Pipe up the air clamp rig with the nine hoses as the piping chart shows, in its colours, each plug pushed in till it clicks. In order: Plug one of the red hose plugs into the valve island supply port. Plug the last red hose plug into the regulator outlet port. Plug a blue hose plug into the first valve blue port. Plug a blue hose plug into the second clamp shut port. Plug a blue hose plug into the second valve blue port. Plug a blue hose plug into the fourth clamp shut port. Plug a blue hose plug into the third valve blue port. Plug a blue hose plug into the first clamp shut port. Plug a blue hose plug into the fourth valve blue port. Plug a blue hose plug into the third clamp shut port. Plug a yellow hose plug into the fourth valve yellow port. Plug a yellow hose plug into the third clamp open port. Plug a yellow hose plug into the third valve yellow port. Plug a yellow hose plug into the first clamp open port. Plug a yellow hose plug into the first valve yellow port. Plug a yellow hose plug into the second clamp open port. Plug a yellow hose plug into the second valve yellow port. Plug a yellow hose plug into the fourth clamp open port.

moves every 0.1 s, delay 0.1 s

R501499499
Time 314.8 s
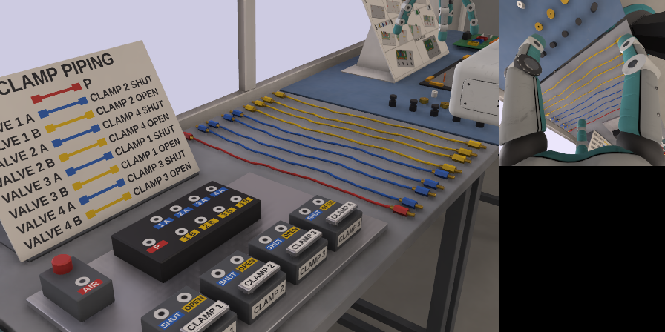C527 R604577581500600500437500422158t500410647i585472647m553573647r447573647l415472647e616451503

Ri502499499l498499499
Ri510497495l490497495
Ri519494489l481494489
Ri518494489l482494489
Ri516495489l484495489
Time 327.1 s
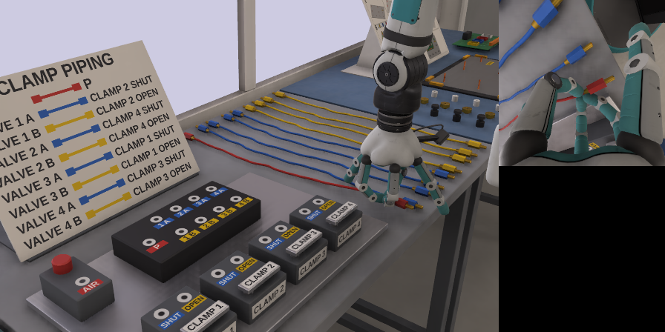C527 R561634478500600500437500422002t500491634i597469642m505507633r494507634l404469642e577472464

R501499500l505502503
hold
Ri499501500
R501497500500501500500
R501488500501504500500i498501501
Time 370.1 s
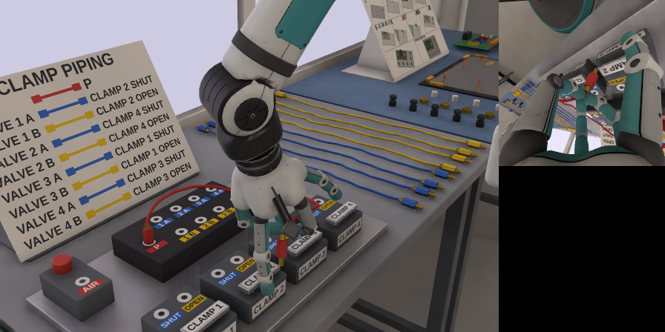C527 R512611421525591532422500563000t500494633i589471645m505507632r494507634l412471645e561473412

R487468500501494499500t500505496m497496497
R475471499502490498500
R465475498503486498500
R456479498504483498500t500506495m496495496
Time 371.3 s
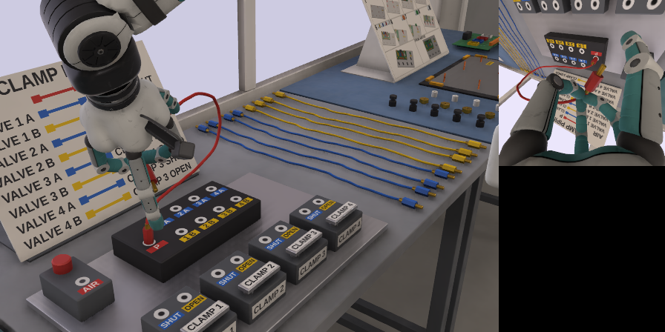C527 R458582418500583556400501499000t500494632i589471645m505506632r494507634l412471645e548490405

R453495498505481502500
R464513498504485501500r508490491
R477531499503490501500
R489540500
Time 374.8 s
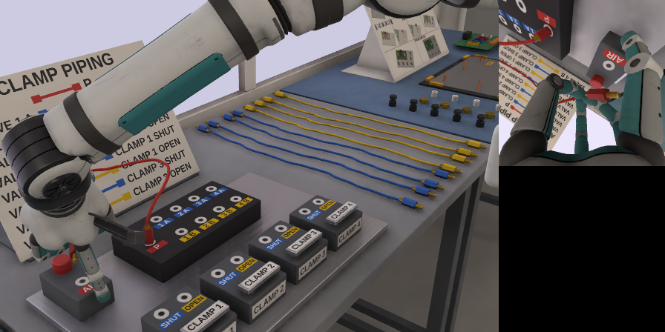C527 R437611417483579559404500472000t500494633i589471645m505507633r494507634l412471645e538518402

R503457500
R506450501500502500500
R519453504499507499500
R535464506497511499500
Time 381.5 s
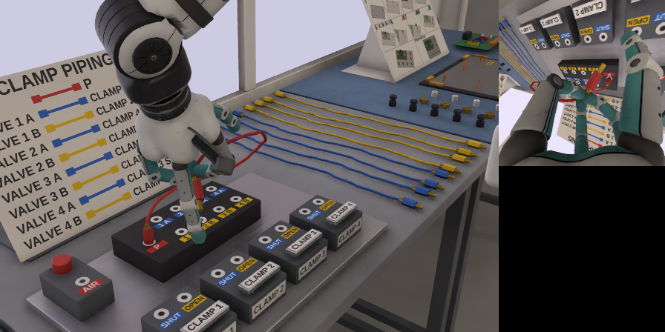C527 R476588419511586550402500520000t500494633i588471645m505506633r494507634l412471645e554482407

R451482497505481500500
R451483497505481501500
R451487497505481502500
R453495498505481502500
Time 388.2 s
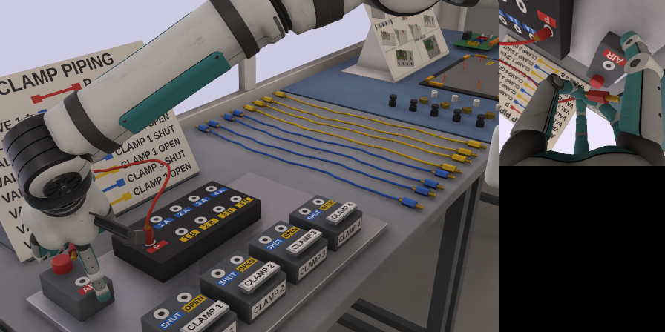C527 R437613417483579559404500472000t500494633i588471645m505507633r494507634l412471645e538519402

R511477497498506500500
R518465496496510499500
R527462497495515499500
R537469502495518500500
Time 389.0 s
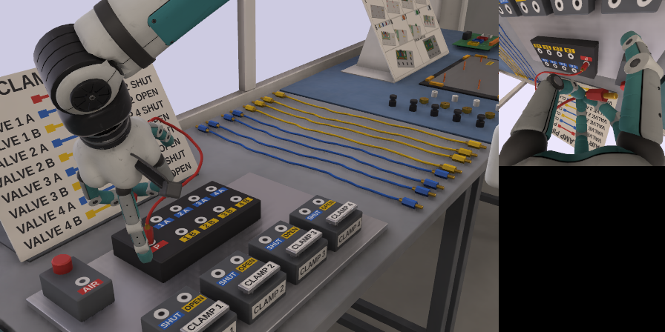C527 R466596419508586551401499517000t500494633i588471645m505507633r494507634l412471645e548491406

R553500512497521500500t500510491m494491492r508490490
R553501512497521500500
R553501512496521501500
R553501512496520501500
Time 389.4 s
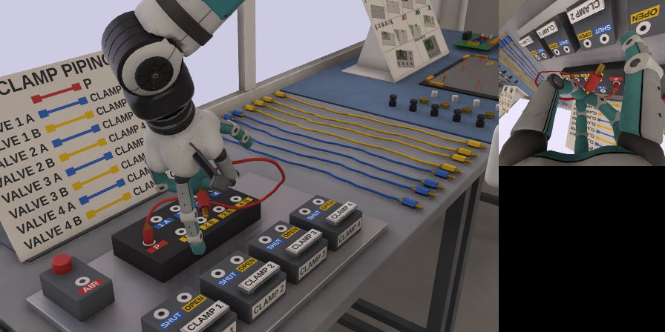C527 R489597424521588542411499546000t500495632i588471645m505506633r494507634l412471645e556478412

R553501512497520501500
R552503512497521502500
R550507511497520502500
R540518508498517501500
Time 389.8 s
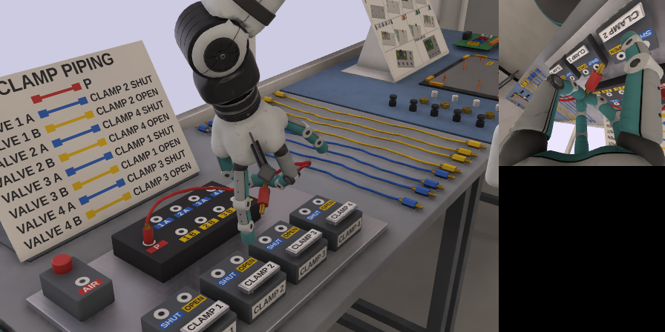C527 R512599429529591529430500571000t500495633i588471645m505506633r494507634l412471645e565469417

R526527504499513500500
R513526502500508500500
R504520500500504500500
R501513499
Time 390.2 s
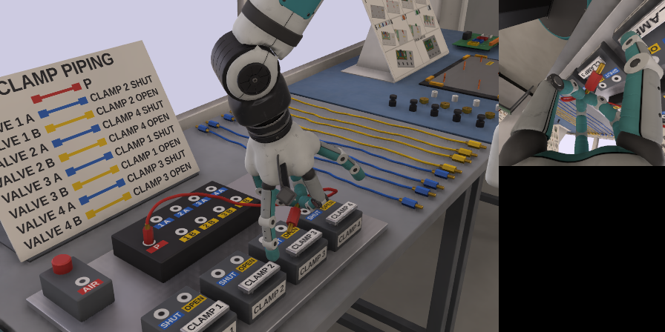C527 R518610430533591525440500580000t500495633i588471645m505506633r494507634l412471645e561472419

R501507500499501500500
R502502500
hold
hold
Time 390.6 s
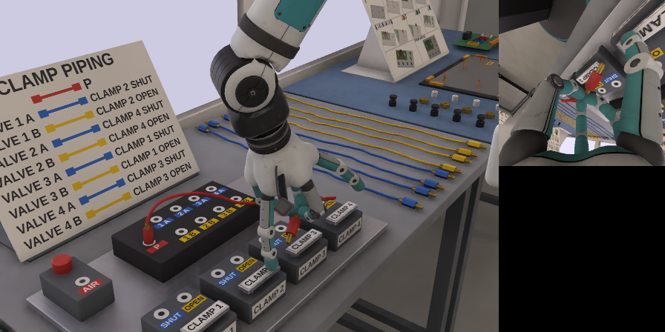C527 R518612430533591524441501581000t500495633i588471645m505506633r494507634l412471645e560473419

hold
hold
hold
R500499500
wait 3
R506495508498494504500
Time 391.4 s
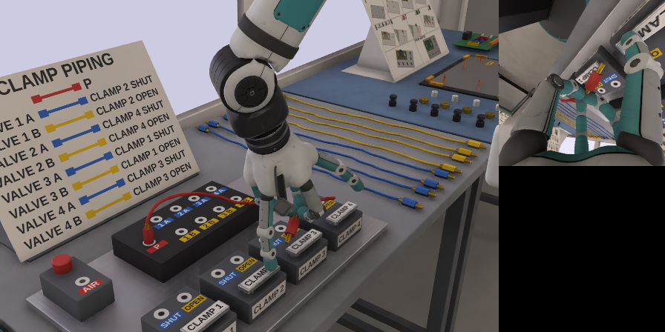C527 R518612430533591524441501581000t500495633i588471645m505506633r494507634l412471645e560473419

R511491518496487507500
R517487528492481509500
R519486535489476510500
R519489539490472508500
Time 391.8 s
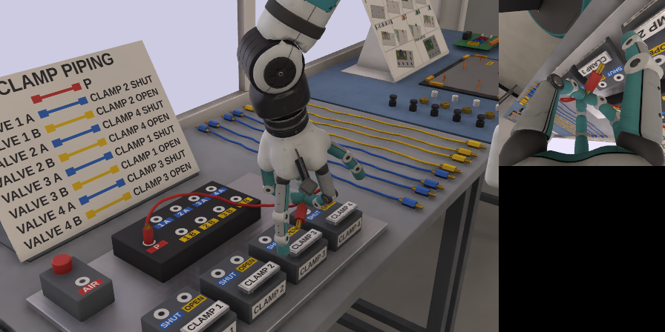C527 R522608439518596520424500565000t500495633i588471645m505506633r494507634l412471645e572463426

R517493538492470505500
R514497536494470503500
R513499535495471502500
R512500534496472501500
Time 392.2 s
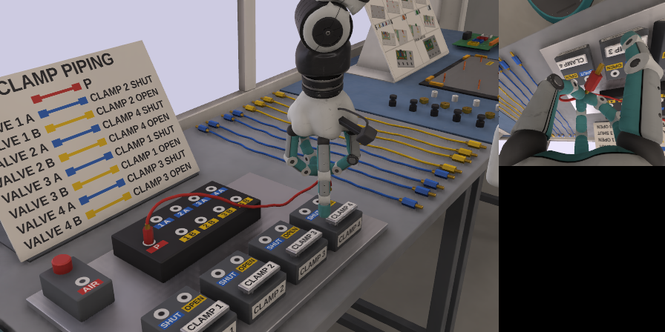C527 R528606456503599513403500526000t500495632i588471645m505506633r494507634l412471645e581458435

R512501533497472500500
R512501532497472500500
R512502532497473500500
R512504533497472499500
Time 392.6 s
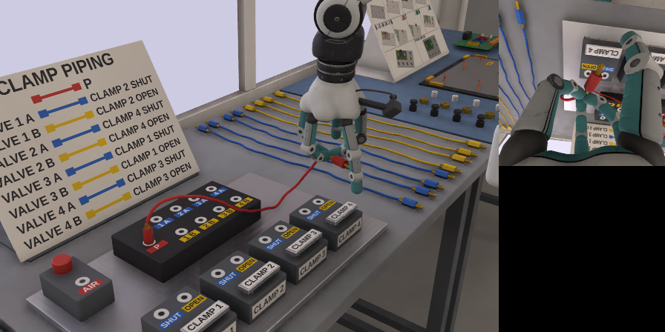C527 R533607470498600507401499484000t500495633i588471645m505506632r494507634l412471645e584459443

R513509534497470498500
R512516534497471498500
R511526531498475498500
R509533525499479499500
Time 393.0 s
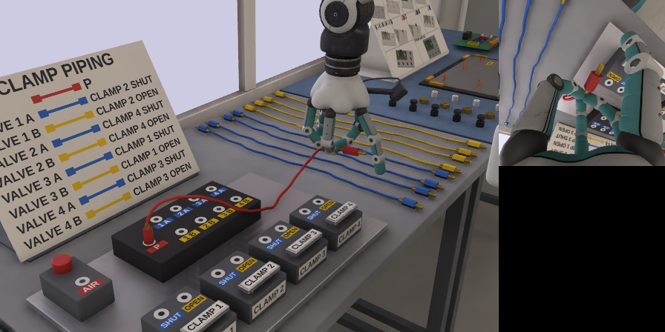C527 R538613485499600501417500444000t500495633i588471645m505506632r494507634l412471645e580465455

R506535518500484500500
R504533513501489500500
R504527509501493500500
R503520506501495500500
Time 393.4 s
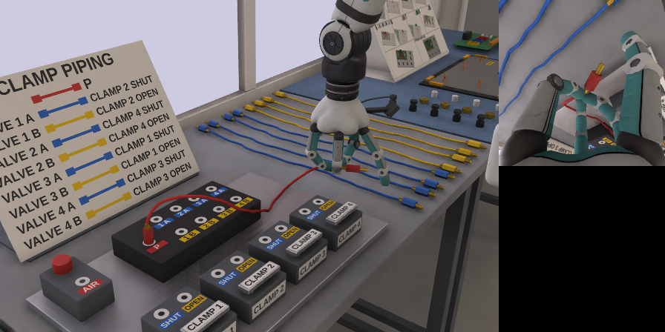C527 R540628493500600500432500427000t500495633i588471645m505506632r493507634l412471645e573475465

R502513504501497501500
R502507502500498501500
R502502501500499500500
hold
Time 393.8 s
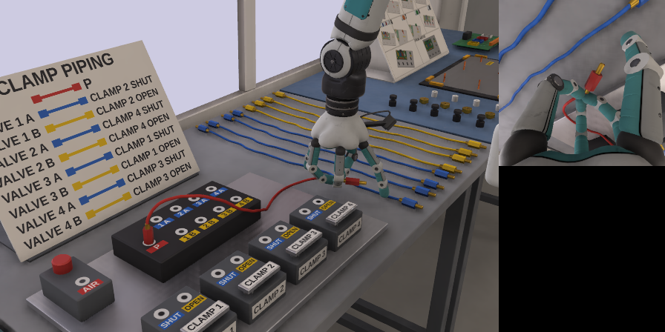C527 R540634494499600500435500424000t500495633i588471645m505506632r493507634l412471645e572478467

hold
R501504500
R501509500
R501510500
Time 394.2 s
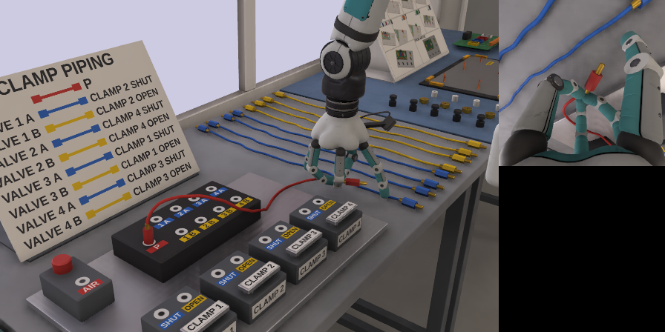C527 R540635494500600500435500424000t500495633i588471645m505506632r493507634l412471645e571479468

R500509500
R500507500
R501505500m494492492r508491491l499500500
R502505500t500505494i505499498m497496495r506494493l494498497
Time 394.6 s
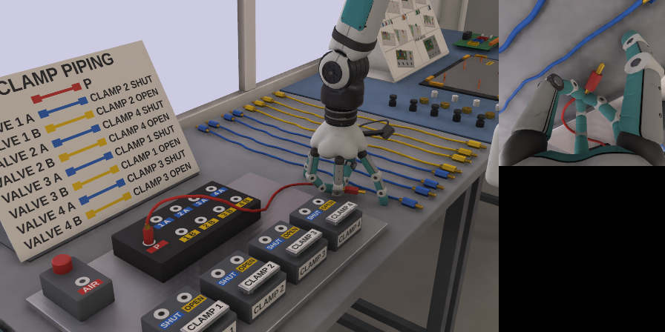C527 R540638495500600501435500424000t500495633i590470644m505506632r493507634l412471645e569482469

Rt500496498i508498496m502503498r501501497l489497494
Rt500489500i514496492m505507500r497506499l479493487
Rt500489501i519494487m506508501r496507499l486496491
Rt500491501i516494487m505507502r496506500l490497492
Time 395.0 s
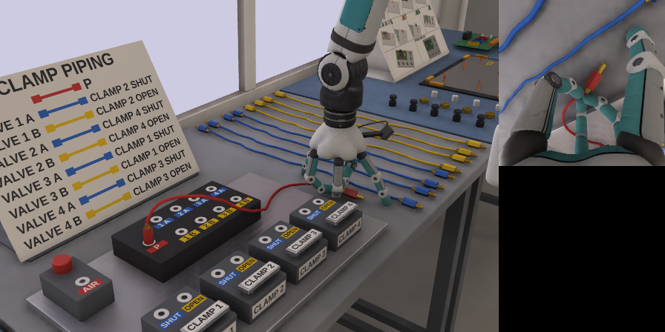C527 R540640495501600500435501424009t500487632i600468639m507510631r492510632l396466637e569483469

Rt500497501i512496489m502503501r498503500l494498495
R501499499i504499496l491497492
Rt500501500i502499498
Ri502499498l496499496
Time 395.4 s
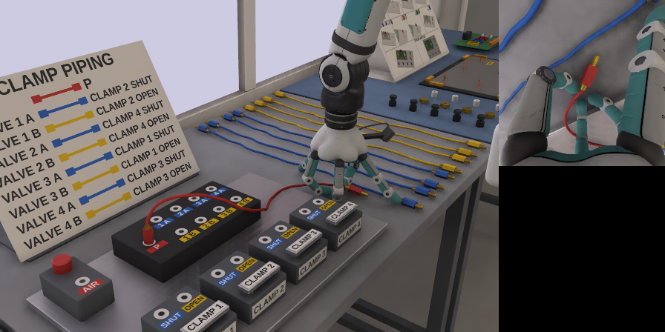C527 R540640494500600500435500424020t500482633i611464631m511514633r489514632l389464631e569482469

Ri503499497
hold
hold
hold
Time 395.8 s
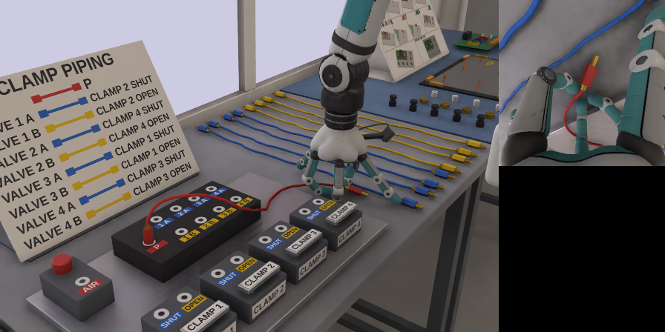C527 R540640494500600500435500424019t500482633i612464630m511514633r489514632l388464629e569482469

Ri502499498
hold
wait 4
Ri499500500
hold
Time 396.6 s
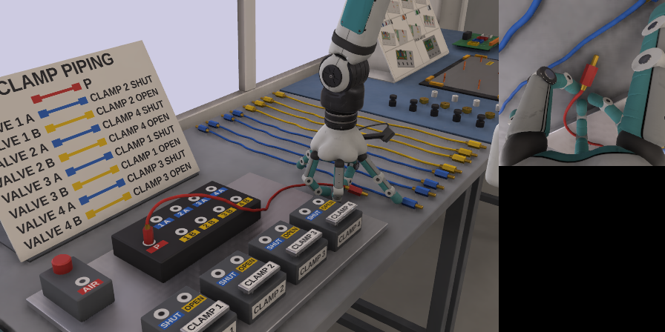C527 R540640494500600500435500424019t500482633i613463629m511514633r489514632l387464629e569482469

hold
R503495500500495500500i503499497
R505491501500490500500i504499496
R506492501499484500500i504499496
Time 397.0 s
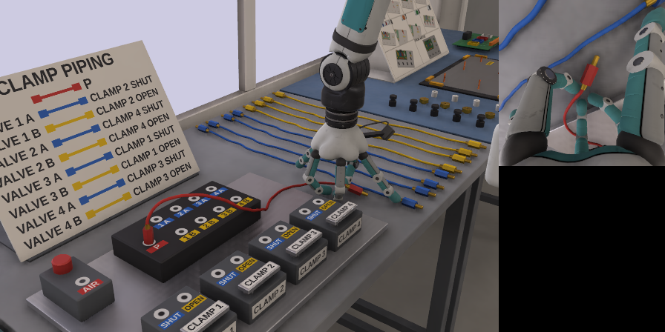C527 R541638495500600500441500419019t500482633i610464632m511514633r489514632l387464629e570481469

R506496500499479500500i504499496
R506500500500478500500
R505502499501479500500i504499496
R503504499500483500500
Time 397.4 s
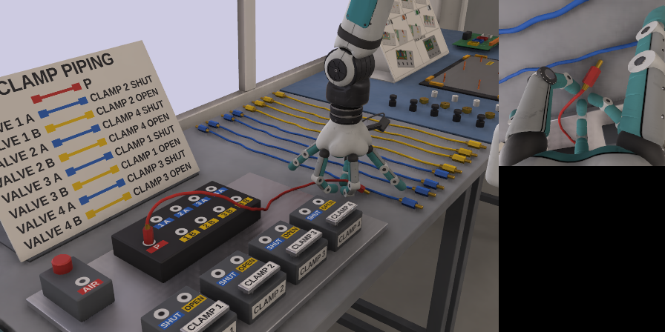C527 R543638494500600500470500405019t500482633i611464631m511514633r489514632l387464629e571480469

R502504499500489500500t500502500i502499498m499499500r501499500
R502502500500495500500t500505500m497496500r503496500
Rt500505500
Rt500505500m497496500r503496500
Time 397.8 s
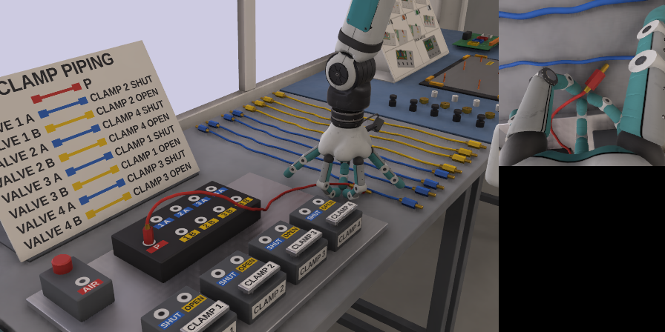C527 R543639494500600500480500402012t500486633i611464631m509512633r491512633l387464629e570481470

Rt500505500m497496500r503496500
Rt500505500m497496500r503496500
Rt500505500m496496500r503496500
Rt500505499m496495500r504496500
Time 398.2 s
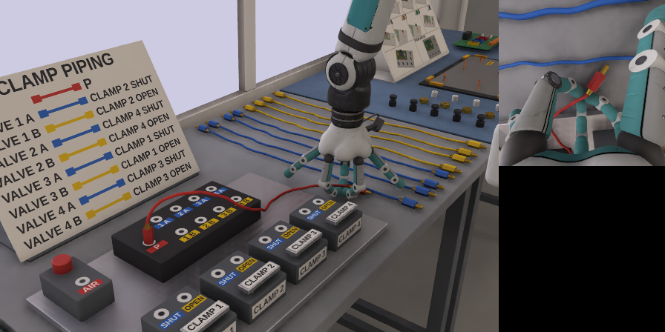C527 R543639494500600500480500402003t500492633i611464631m507508634r493507633l387464629e570481470

Rt500505500m495494501r505495502
R501496500t500506499m495494499r505495500
R501493500t500506499m494494497r506494498
R501490500t500503497m495496496r505496496
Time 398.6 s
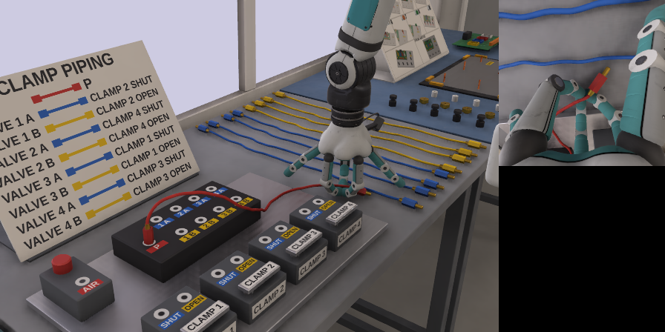C527 R543638494500600500480500402000t500495635i611464631m506505638r494505637l387464629e571480469

R501489500t500507493i499501500m492492492r508492493l504501504
R501489500t500508492i496502504r508492492l506502505
R501489500i493502506m491491491
R501491500t500510491i494502505r509491491l506502505
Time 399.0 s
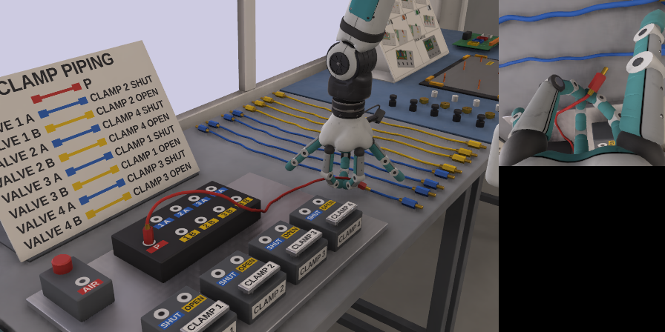C527 R543633494500600500480500402000t500495634i606465635m506504637r494504637l393465634e573477467

R501494500i495502504m490491490l506502505
R501496500i496502503l506502504
Ri497501502m490490490r509491491l506502504
Rl507502504
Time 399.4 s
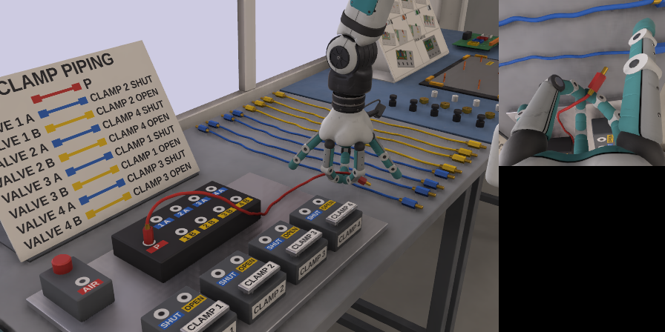C527 R543632494500600500480500402000t500495634i601468640m506504637r494504637l399468639e574476467

Rt500511491i498500501l507502504
Rt500511490i497501502l507502504
R501500500i497501502m490490489r510490490l507502504
R501506500i497501502l506502503
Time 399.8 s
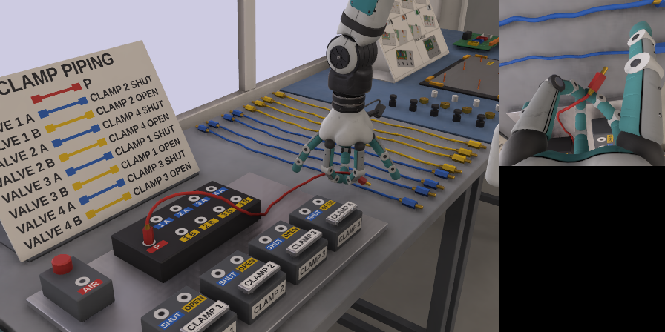C527 R543632494500600500480500402000t500495634i598468641m506504637r494504637l407470643e574476467

R501511500500500501500t500512490
R501512500t500512489
R501511500m489489488r510490489
R500509500
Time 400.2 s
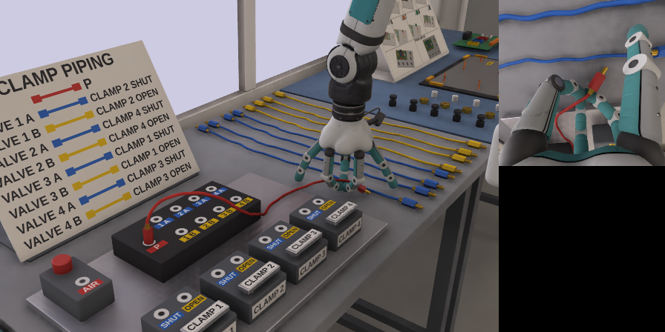C527 R543637494500600500479500402000t500495634i596469642m506504637r494504637l411471645e572480469

R501507499
Rt500507492i504499497m493494491r507494492l495498498
Rt500496496i510497493m499503494r500504496l486495492
R501502500t500489499i510497493m505511499r496509496l485495491
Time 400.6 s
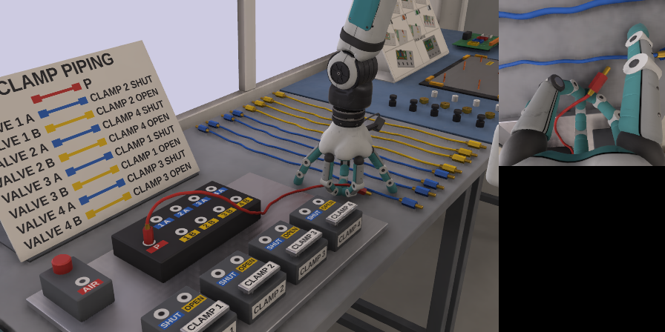C527 R543639494499600500480500402000t500494633i600468640m506505635r494504635l406469643e571481470

Rt500489500i513496489m505511500r496509498l487496492
Rm503507499r497507499l488496490
Rl491497492
Ri506498494
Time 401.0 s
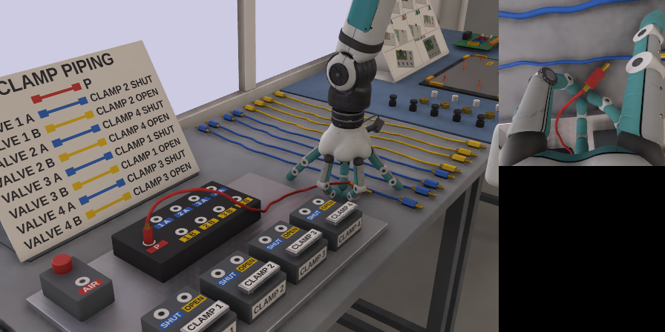C527 R543639494500600500480500402017t500483633i608465633m510514633r491513632l390464632e571481470

hold
Ri506498494l499500499
Ri504499496
Ri504499496
hold
R502499500
R504499503500497500500
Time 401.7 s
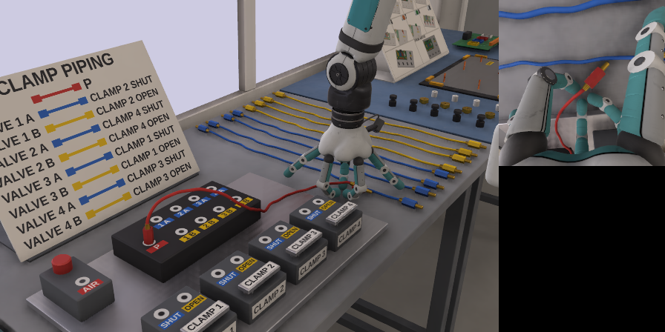C527 R543639494500600500480500402018t500483633i610465632m510514633r490514632l387464629e571481470

R507498505500494499500
R507497504500493498500
R506495503500494497500
R504494502500495496500
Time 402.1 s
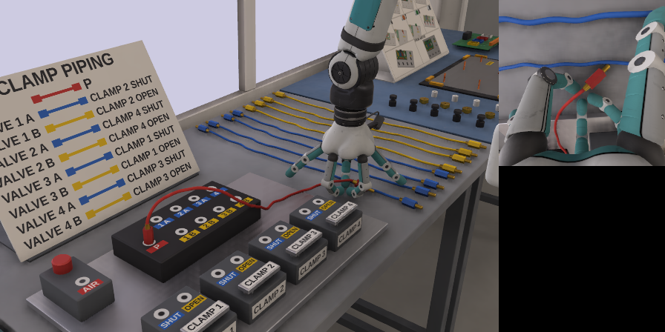C527 R545639496502600500488500401018t500483633i610465632m510514633r490514632l387464629e572481470

R502494501500497496500
R501495500500499497500
hold
R500499500
